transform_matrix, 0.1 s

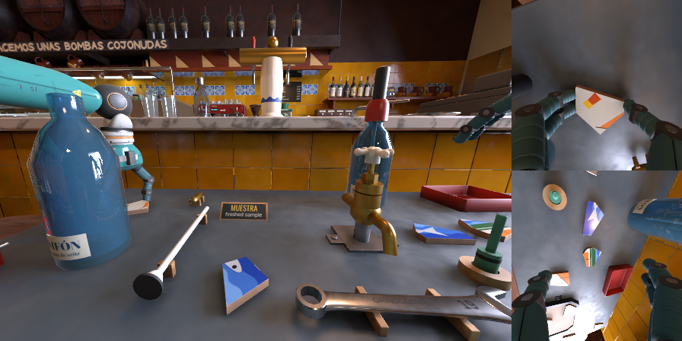R 441 -383 159, 41 -15 -90, 90 24 37, 126, tips 0 -75 146, 12 74 147, -12 74 147. L 577 324 17, 1 1 -100, 94 -35 0, 65, tips 0 46 145, 12 -36 146, -12 -36 147. Base. Camera 192 2 186, 98 2 -21, 2 -100 0
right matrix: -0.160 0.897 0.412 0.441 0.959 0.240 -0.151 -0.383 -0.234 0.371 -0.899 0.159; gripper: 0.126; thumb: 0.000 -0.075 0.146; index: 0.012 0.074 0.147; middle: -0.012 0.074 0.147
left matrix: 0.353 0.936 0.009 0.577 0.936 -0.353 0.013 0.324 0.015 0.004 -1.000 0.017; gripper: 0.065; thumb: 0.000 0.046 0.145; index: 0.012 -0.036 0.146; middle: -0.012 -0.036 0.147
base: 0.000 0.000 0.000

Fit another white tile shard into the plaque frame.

left matrix: 0.353 0.936 0.010 0.577 0.936 -0.353 0.013 0.324 0.015 0.004 -1.000 0.032; gripper: 0.051; thumb: 0.000 0.036 0.145; index: 0.012 -0.027 0.145; middle: -0.012 -0.027 0.145
